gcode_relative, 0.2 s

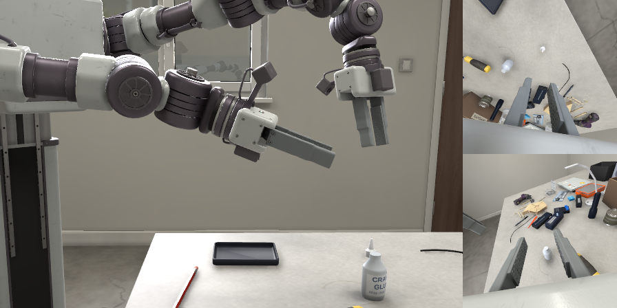R 751 109 209, 77 54 -34, 57 -82 0, 50. L 732 298 202, 25 -5 -97, 21 98 0, 30. Camera 1069 -436 311, -67 72 -16, 73 68 1

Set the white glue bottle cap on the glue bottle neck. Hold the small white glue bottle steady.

T1 G91 G1 X-0.1 Y-0.5 Z-3.7
T2 G91 G1 X0.6 Y-0.5 Z-4.2
